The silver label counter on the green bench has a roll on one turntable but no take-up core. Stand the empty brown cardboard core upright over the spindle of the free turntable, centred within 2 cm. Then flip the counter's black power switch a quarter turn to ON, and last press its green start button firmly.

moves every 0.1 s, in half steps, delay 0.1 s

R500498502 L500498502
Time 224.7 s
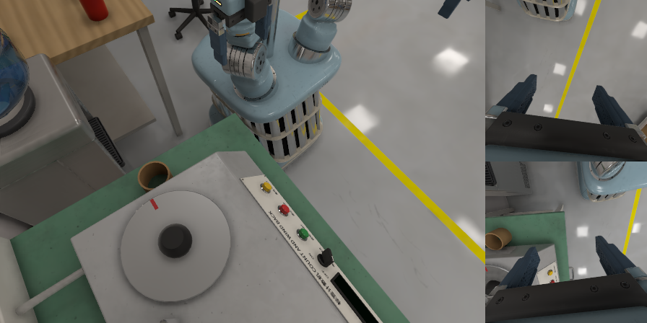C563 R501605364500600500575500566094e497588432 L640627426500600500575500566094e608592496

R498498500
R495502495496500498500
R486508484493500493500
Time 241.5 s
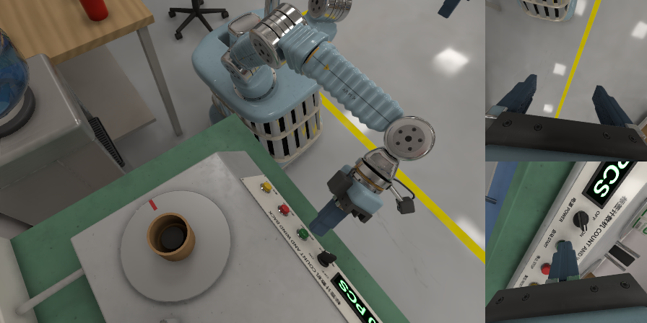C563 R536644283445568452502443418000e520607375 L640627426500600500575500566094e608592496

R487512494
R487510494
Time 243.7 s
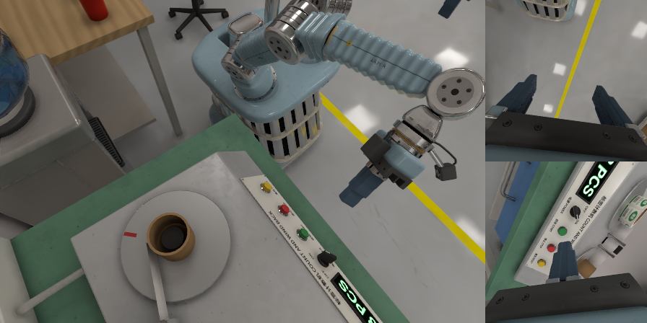C563 R549628293445568452502444417000e528607379 L640627426500600500575500566094e608592496

hold
hold
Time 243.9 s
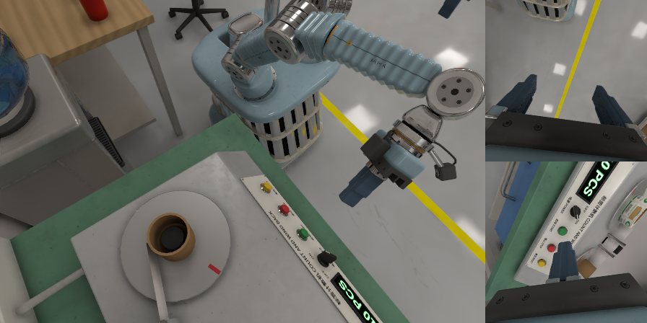C563 R549628293445568452502444417000e528607379 L640627426500600500575500566094e608592496

hold
R498496502500500500540
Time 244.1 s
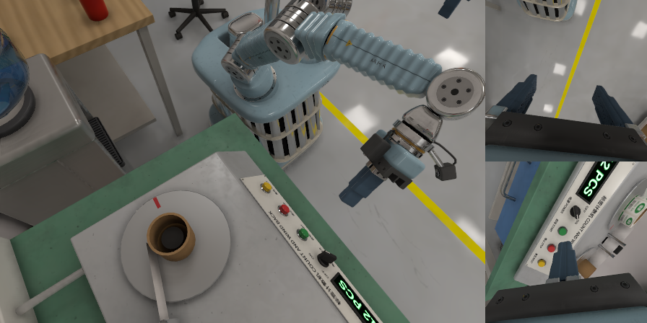C563 R549628293445568452502444417000e528607379 L640627426500600500575500566094e608592496

R498496502500500500540
R498498502498500500540
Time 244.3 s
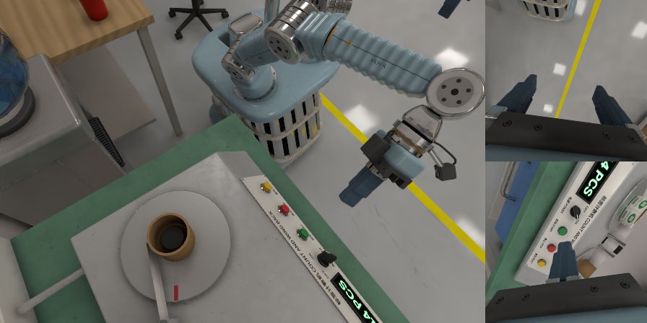C563 R549628293445568452502444417000e528607379 L640627426500600500575500566094e608592496

R500498502498500500540
R500496502500500500540
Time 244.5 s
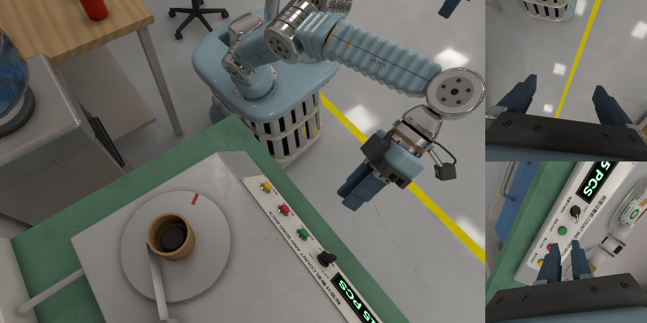C563 R549629293445568452502444418028e528607379 L640627426500600500575500566094e608592496

R500496502500500500540
R498498502500500500537
